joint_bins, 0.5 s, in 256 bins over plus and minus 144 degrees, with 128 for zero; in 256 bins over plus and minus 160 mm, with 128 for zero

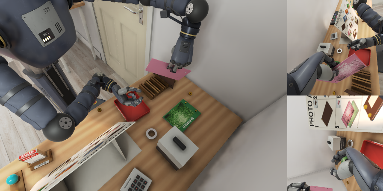R joints 51 11 -111 101 -34 -107 -121, 483 17 184, 88 36 31, 48 -65 -59, 18, tips 15 31 124, 23 64 126, 6 63 125, -10 41 66, -21 39 59. L joints 81 32 -71 74 98 -87 -31, 573 140 292, -21 19 -96, -24 94 24, 0, tips 14 -41 124, 24 -52 126, 6 -53 125, -10 -43 56, -22 -42 51. Torso joints 761. Base. Camera 640 -339 743, -20 53 -82, 92 40 3

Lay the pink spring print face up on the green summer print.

128 128 128 128 128 128 128 48 128 128 128 128 128 128 128 128 128 128 128 128 128 128 128 132 117 125 113 124 126 142 0 128 128 128 128 128 128 128 128 128 128 128 128 128 128 128 128 128 128 128
